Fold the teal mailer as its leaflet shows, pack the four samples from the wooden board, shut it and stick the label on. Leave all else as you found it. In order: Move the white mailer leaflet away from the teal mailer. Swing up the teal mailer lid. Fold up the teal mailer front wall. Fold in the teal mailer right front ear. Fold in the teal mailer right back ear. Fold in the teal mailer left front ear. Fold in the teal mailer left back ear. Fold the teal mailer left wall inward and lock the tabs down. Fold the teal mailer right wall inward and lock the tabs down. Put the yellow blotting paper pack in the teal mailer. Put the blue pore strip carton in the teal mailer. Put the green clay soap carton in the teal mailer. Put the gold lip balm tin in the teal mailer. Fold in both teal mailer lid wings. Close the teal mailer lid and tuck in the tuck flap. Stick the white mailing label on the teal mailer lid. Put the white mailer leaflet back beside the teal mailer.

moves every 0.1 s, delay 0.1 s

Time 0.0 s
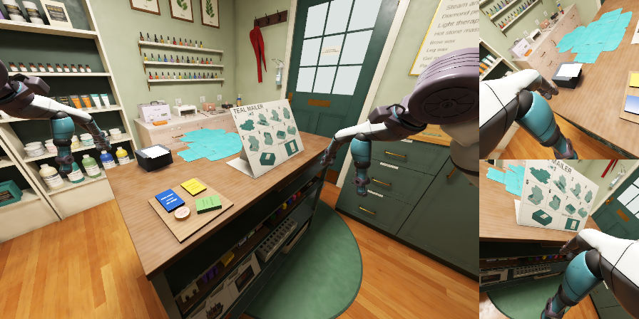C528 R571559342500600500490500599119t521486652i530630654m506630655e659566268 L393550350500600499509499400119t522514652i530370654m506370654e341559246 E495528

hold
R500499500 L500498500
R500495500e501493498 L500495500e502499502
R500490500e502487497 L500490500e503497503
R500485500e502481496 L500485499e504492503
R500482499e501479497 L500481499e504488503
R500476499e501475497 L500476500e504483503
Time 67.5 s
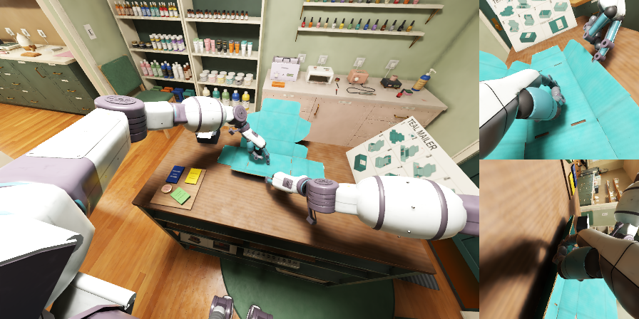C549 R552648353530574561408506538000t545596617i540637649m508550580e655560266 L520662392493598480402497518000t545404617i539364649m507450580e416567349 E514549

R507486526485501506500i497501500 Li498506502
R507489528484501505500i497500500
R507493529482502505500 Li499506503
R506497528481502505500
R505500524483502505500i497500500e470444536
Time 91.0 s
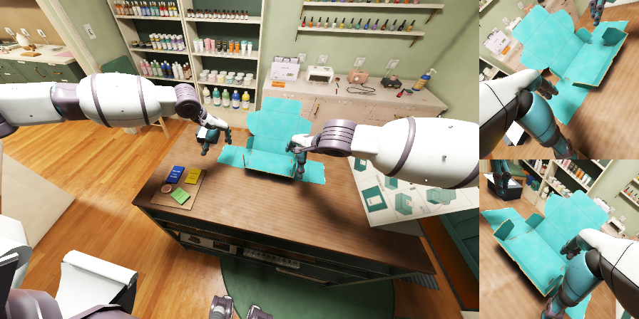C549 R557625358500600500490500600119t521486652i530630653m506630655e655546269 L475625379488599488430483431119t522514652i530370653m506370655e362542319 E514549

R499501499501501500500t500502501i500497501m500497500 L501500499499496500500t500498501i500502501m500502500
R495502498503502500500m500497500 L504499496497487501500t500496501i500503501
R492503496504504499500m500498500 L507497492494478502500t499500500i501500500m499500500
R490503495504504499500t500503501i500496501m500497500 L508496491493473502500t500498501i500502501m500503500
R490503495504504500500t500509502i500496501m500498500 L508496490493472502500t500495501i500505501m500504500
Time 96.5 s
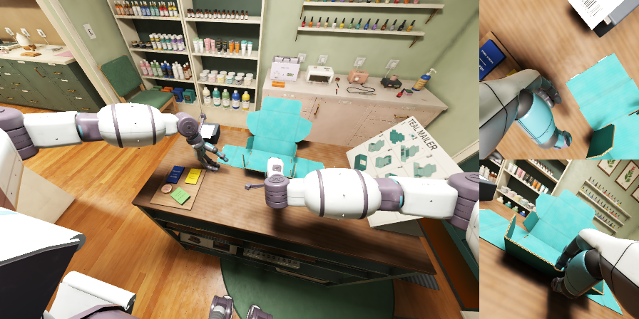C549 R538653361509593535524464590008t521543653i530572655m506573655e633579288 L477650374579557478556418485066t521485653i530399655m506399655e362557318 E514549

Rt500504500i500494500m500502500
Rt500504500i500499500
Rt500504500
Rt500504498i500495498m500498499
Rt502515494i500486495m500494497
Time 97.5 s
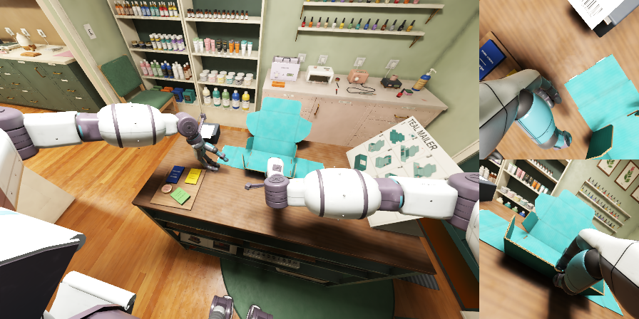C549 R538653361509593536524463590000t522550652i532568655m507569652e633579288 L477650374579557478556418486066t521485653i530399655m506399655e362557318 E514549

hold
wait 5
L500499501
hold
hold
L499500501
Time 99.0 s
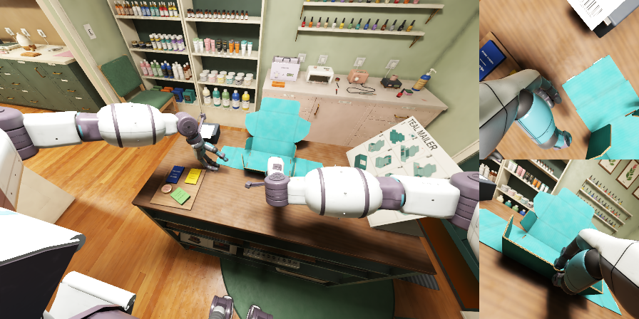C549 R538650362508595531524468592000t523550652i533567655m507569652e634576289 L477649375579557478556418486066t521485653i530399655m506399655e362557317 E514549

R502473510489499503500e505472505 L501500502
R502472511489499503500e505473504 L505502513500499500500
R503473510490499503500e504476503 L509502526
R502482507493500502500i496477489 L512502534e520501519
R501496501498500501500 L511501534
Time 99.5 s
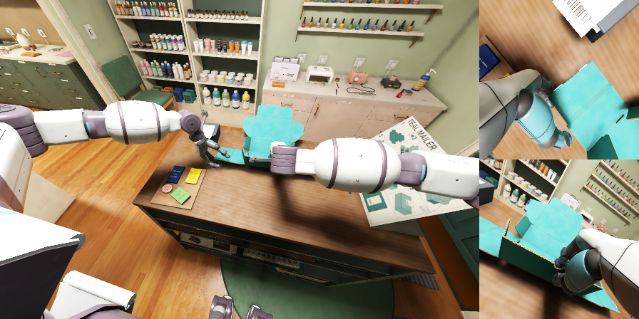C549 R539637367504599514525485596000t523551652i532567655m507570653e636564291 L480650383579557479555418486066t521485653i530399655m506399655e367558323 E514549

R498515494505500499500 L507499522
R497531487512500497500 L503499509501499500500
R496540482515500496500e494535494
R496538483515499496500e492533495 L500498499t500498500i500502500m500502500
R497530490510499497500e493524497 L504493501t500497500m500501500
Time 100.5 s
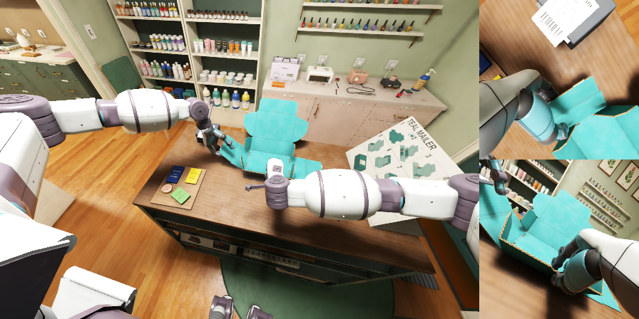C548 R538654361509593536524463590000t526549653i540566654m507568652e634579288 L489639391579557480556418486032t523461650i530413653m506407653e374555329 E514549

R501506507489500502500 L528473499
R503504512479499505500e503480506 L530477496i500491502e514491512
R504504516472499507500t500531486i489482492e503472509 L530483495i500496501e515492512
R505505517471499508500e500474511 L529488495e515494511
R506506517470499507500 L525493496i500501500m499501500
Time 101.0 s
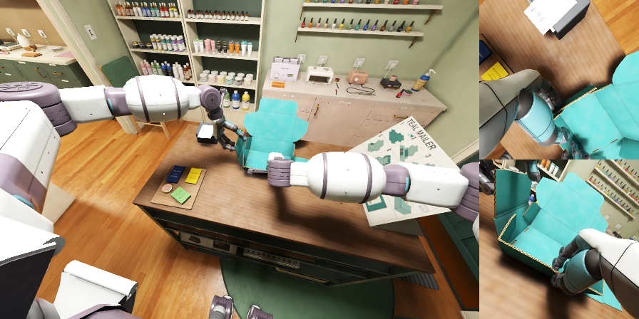C548 R538653365501600506525494597000t522549652i529567654m507569652e634570292 L503628389579558480556418486052t521477654i530404655m506406655e381551335 E514549

R508506516472499507500i500478490 L520495496
R505505510481500505500 L513496498i500502500m499502500
Li500502500
hold
Lm501502499
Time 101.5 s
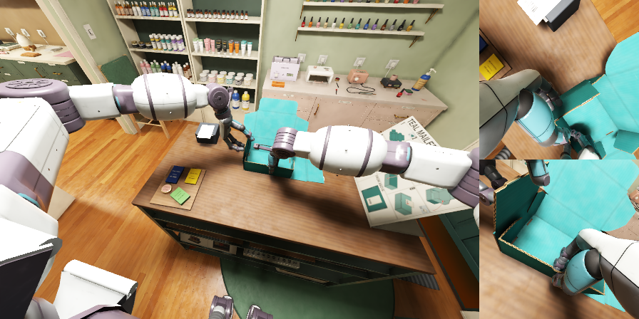C549 R539652368495598480525520595000t524549652i534566654m507568652e632566295 L508627387579558480556418486051t521478654i530407655m505406655e383551336 E514549

hold
hold
L509497497500498500500
L516495493500497499500
L519498491499498497500
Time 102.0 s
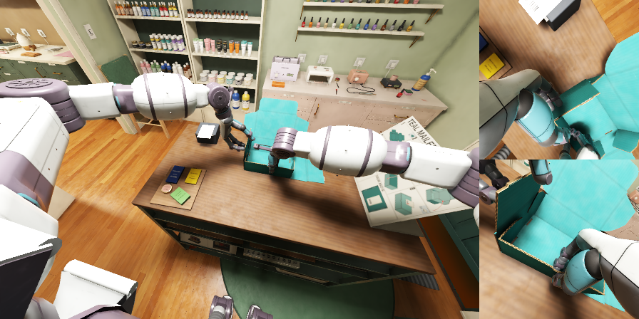C549 R539652368496598481525520595000t524549652i534566654m507568652e632565295 L511625386580557482556418487050t521478654i530407655m506407654e384551337 E514549

L516504493498499494500
L511510494497500490500
L507513495497500487500m500499501
L502514495496500484500
L499513496496500483500i500499500
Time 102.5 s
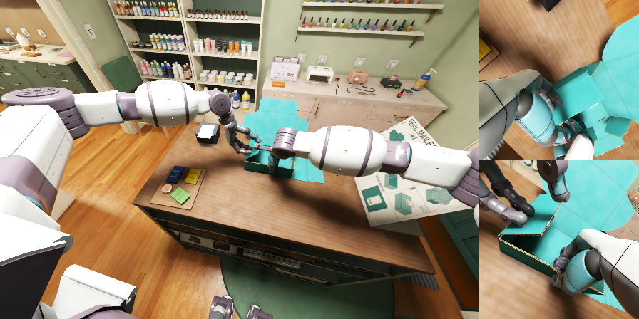C549 R539652368496598481525520595000t524549652i534566654m507568652e632566295 L516628383588542480541409491050t521478654i530409655m506407655e382558335 E514549

L496512499496500484500e484519485
L496511500497500486500i500498499e488516488
R499507499499499501500 L499508500498500491500i500499500m499495501
L501506499m499492501
Lm499489502
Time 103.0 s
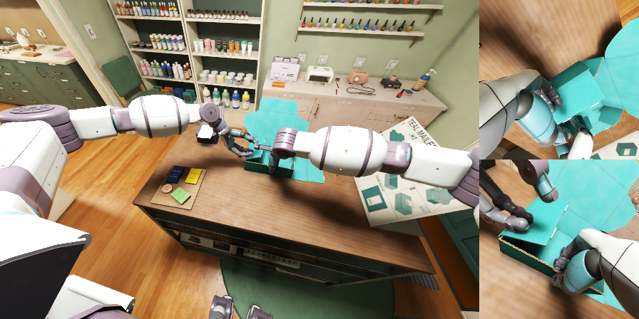C548 R540652368495598481525520595000t524549652i534566654m507568652e633566295 L515630383594526479525403494047t521478654i530406655m506414653e378563330 E514549

Lm498488502
Lm498487502
Lm498486503
R499505499t500516494i497489495m500498499 Lm498485503
R500503498t501500500i500499500m500499500 Lm498484503
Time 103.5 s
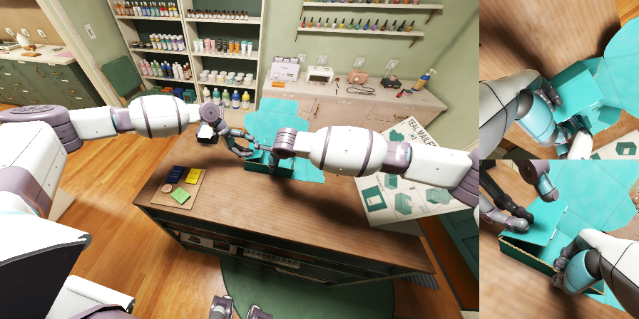C548 R540652368495598481525520595000t524549652i534566654m507568652e633566295 L515630383594526479525403494048t521478654i530406655m506412654e377563330 E514549

R500502498t500499500i500501500m500501500 Lm498483502
Lm499483502
R500490500e501491500 Lm499482502
R500470500m500501500e504481501 Lm499482502
R501451505t500498499i501502499m500503500e505472501 Lm499481502
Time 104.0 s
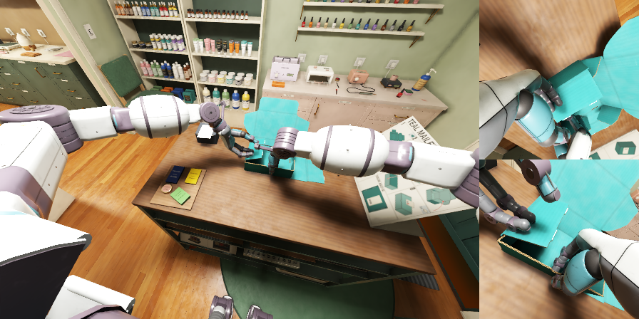C549 R539647367495598480524521595003t524545653i534568655m507570652e633562294 L515630382594525479524403494049t521478654i530406655m506409654e377563330 E514549

R502446510501500500500t499493499i500509499m500509501e504472502 Lm499482502
R505449523502500499500t499497500i499506500m500505501e500473505
R508457537502499499500t498494501i498507501m500507502e495477508 Lm499483501
R511463548503499499500t499496501i497505501m499506502e492480511
R512464553504499499500t499493500i497507500m499509501e490482512
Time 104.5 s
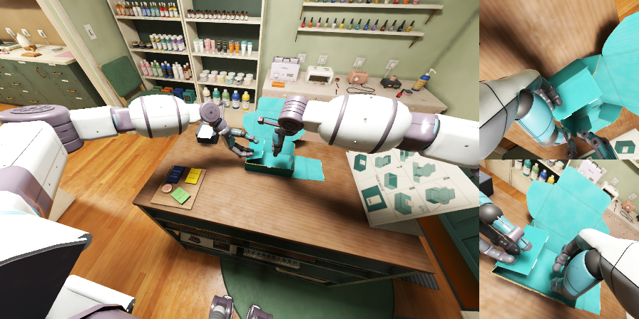C548 R542624381496599484524517596018t522539653i532577655m507579654e633550298 L516630383595525479524403494051t521478654i530406655m506407654e377563330 E514549

R512466553505499499500t499496500i498503500m499505501e489484512
R512465553505499499500t499495500i499505500m500506500e487484512
R512465553505500499500i500503500m500503500e485484513
R512467552505500499500t500494500i500506500m500506500e484486514 Lm499482502
R511466553506499499500t500497500i500503500m500503500e483487514
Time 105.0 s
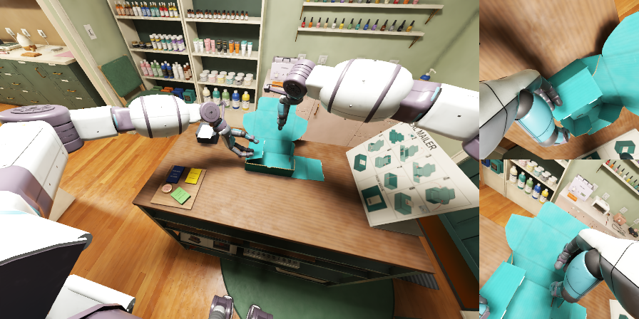C548 R548606407498600491523510597033t521532653i530584654m506588654e626542304 L516630383595525479524403494050t521478654i530406655m506408654e377563330 E514549

R512466553506499498500t500494500i500505500m500505500e481487515
R513469554506499498500t500493500i500507500m500507500e478488516
R513474556505499499500t500490500i500509500m500509500e474491518
R513489558504500499500t500493500m500506500e470499520
R513509558503500499500m500502500e465509522
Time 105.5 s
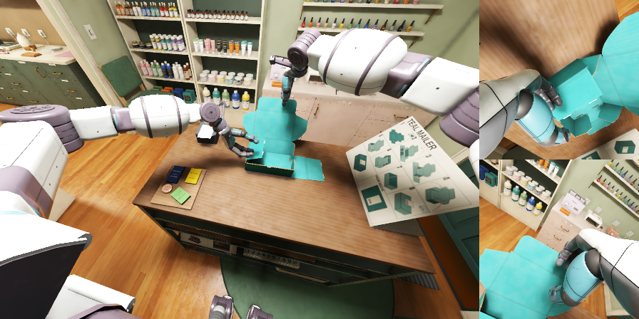C548 R554592435500600498521502598054t521522653i530595655m506598654e613537313 L516630383595525479524403494051t521478654i530406655m506407655e377563330 E514549

R511530551m500498500e464518520
R510538541e469521515
R505540520m500498500e485521506 Lm498481502
R499539494e508519495
R494525474e526510486 Lm499481502
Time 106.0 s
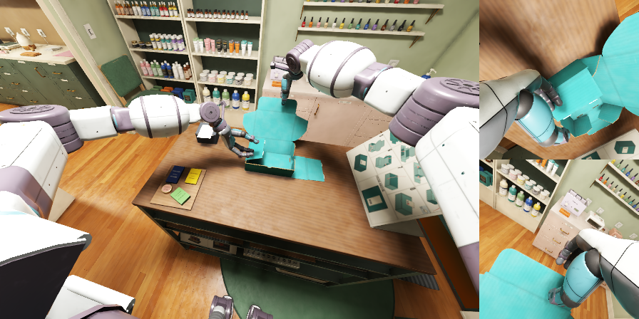C549 R557608448500600498521502598055t521520653i530596655m506596654e602546318 L516630382595525479524403495050t521478654i530406655m505408655e378563330 E514549

R493502464e533498482
R492486461501500500500e532490481
R490479459e530486482
R489479459i499500500e527486483 Lm499482501
R489480458e525487484
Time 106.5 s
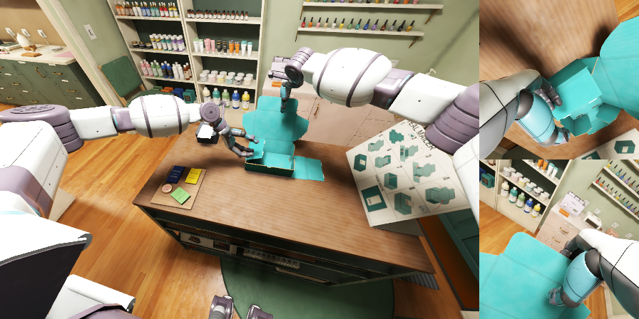C548 R553602430501600502521498598055t521520653i530596655m506596654e618542310 L516630383595525479524403494051t521478654i530406655m506407655e377563330 E514549

R490482457e523489484
R490483455e522489484
R490487454e520491484 Lm499482501
R489491453e518493484
R489494453e517494485 Lm499483501
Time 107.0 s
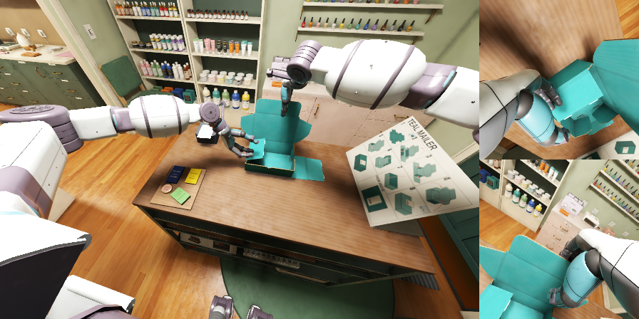C549 R548594407501600502521498598055t521520653i529596655m506596654e629537301 L515630382594525479524403495051t521478654i530406655m506406655e377563330 E514549

R489496452e515495486
R491499462e511498490 L503506498500500502500m500485501
R495499480m500499500 L508502497501500507500m500485501
Ri501499500 L511503497502500507500
L510507498501500502500
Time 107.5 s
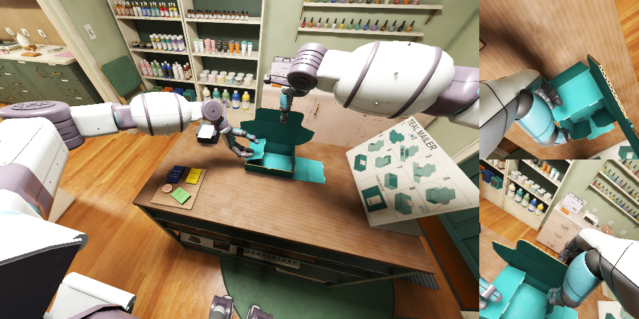C548 R545593392501600501521499598055t521520653i530596655m506596655e634536297 L517629382592533479532405493054t521478654i530406655m506401655e380560333 E514549

L506511499m500491501
L504512498m500491501
L504511498m500490501
L505510498
hold
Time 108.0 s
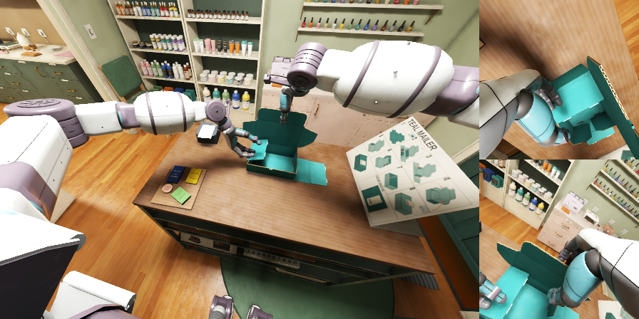C548 R545593392501600500521500598055t521520653i530596655m506596654e634536297 L518631382592533479533406493050t521478654i530406655m506408654e382561333 E514549

Ri499499500
hold
hold
Lm500485502
R501501502
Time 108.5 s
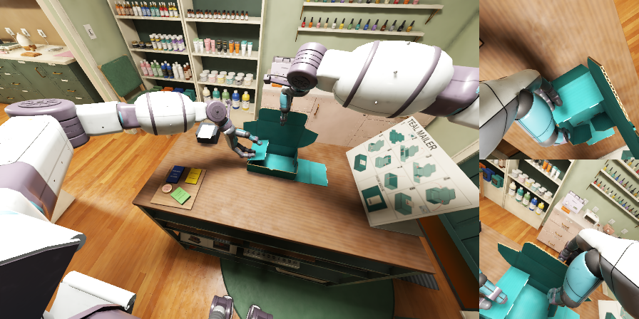C548 R545593392501600500521500598055t521520653i529596655m506596654e634536297 L519631382592533479532406493050t521478654i530406655m506409654e382561333 E514549

hold
Lm499484503
Ri501499500
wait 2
R504495516 Lm500484502
R508487528
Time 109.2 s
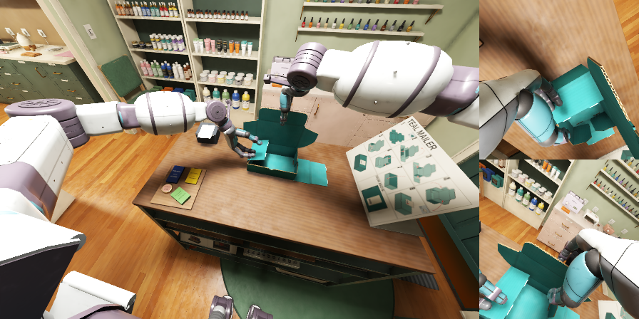C548 R545592394501600500521500598055t521520653i530595655m506596654e633536298 L519631382592533479532406493050t521478654i530406655m506408655e381561334 E514549

R508475528i500500499e491487507
R504468516t500501500i500498500m500498500e495482503
R499468496500497500500t500502500m500499500e503483496 Lm500484501
R495478477500494500500t501509499i499494499m500497499e510490489 Lm500484501
R491490461500491500500t500502500i500498500m500497500e517496483
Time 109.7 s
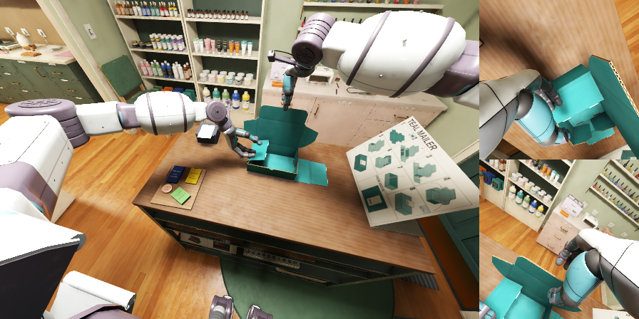C549 R546579397501600500518500598050t521523653i530592654m506594654e633529298 L519631382592533479532406493050t521478654i530406655m506409654e382561333 E514549

R488498453500489500500t500504500i500497500m500495500e520499480 Lm500482502
R487505450499488500500t500505500i500497500m500498500e520502480
R489510454499487500500t500499500i500500501e519505480
R495529475499481501500t500500501i500499500m500499500e517517483
R502554498499475501500t500510499i500493499m500495500e515531486
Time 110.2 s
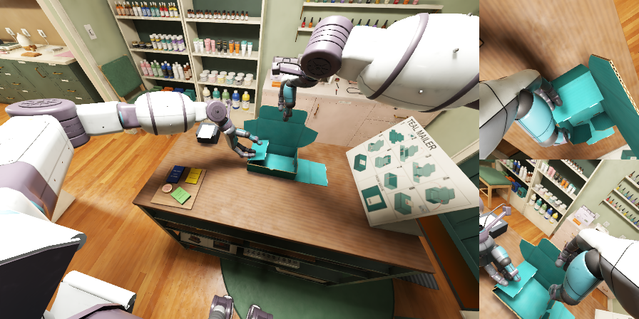C548 R541582376501600501494499600044t522526653i530590655m506590654e642531289 L519630382592533479532406493051t521478654i530406655m506406655e382561334 E514549

R508569514498472500500t500501500i500499499m500500501e511538490 Lm499484501
R508569518499471500500i500502500m500500501e506535492 L503508500499500498500
R505568519500469501500i500504501m500502500e501532497
R501565519500467501500e496528504
R494551522501467500500e488517514
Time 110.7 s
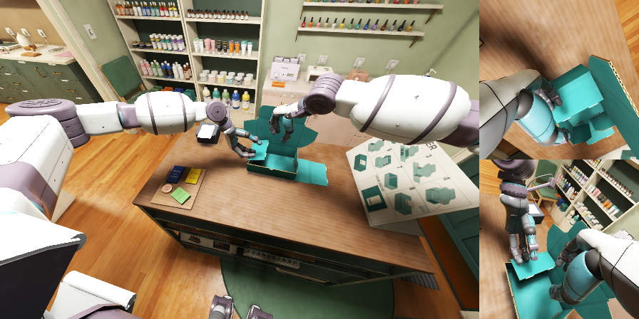C548 R542615382501600500445501584041t521527653i530589655m506589654e644547287 L519631382592533479532406493050t521478654i530406655m506408654e381561334 E514549

R488535525503467499500e481512520
R482524527503467499500
R477524527502466499500
R471522527503467499500e460542531
R461520525503476499500e456544530
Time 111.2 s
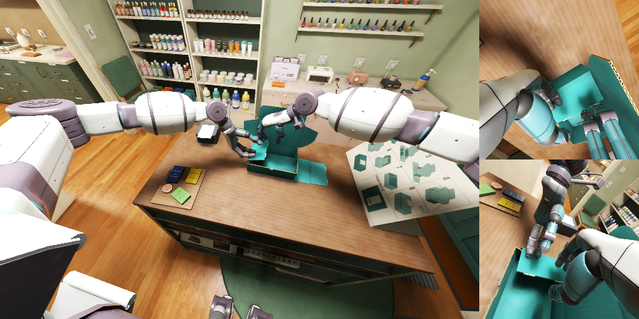C548 R532628395502600505408500540042t521527653i530589655m506590654e629558300 L519631382592533479532406493051t521478654i530406655m506407654e382561334 E514549

R456520520501487499500e458531527
R468512513501495499500
hold
hold
hold
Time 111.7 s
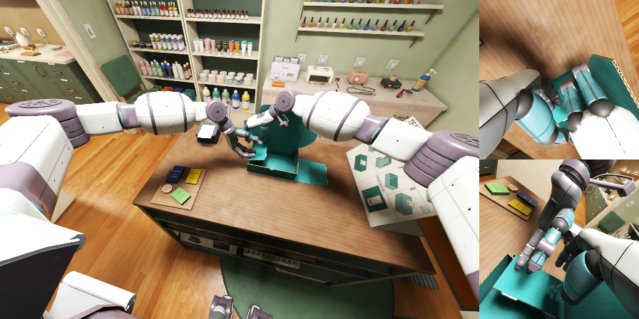C549 R520633399502600507404500528042t521527653i530589655m506590654e618566307 L519630382592533479532405493051t521478654i530406655m506407654e382561333 E514549

hold
hold
R500502502 Lm499483503
R501502501
hold
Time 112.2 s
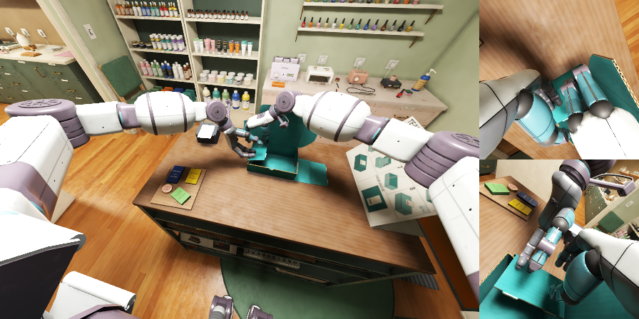C549 R520633399502600507404500529042t521527653i530589655m506590654e618566307 L519630382592533479532406493051t521478654i530406655m506407655e382561333 E514549

hold
Lm500484501
hold
R500508502
R500520501
R499529501 L502508499
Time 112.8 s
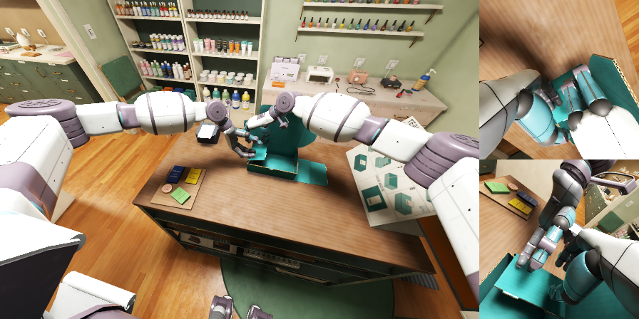C548 R520636400502600507404500529042t521527653i530589655m506590654e617568307 L519630382592533479532406493051t521478654i530406655m506407655e382561334 E514549

R500528501
R500526501
R501527501e496511499
R501528501 Lm499487501
R501525501t500499501
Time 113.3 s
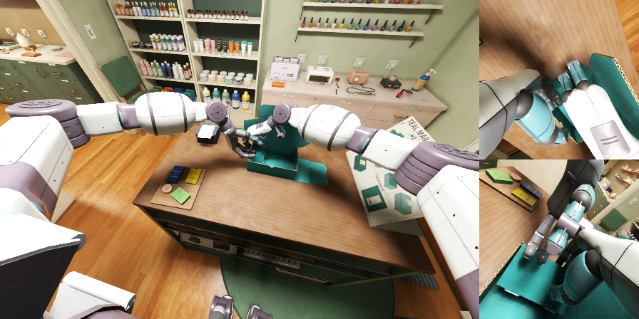C548 R520648400503600507404500529041t521527653i530589655m506590654e615574306 L519631382592533479532405493052t521478654i530406655m506405655e382561334 E514549

R501522500i500497500m500497500
R502515500t501506499i500496499m500498499 Lm499488500
R502508501t501508499i500496499m500499500
R501505501i500497500m500499500
R499503501i500496500m500497500 L504506498500501498500m500488501
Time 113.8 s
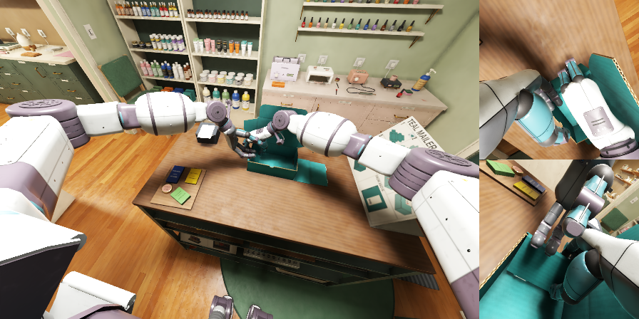C548 R520654399502600507404500529036t522530653i530587654m506588654e614578305 L519631382592532479532405493051t521478654i530406655m506406654e381562333 E514549

R498502501t500505499i500495499 L509504496500503498500
R497502502t500507499i500494499m500496499 L512501495m500489501
R498502502t500509499i500495499 L510498496499502498500
R498501502t501510498i500496499 L505495498m499493501
R497500501t500510498i500495499m500498500 L502493499m500497501
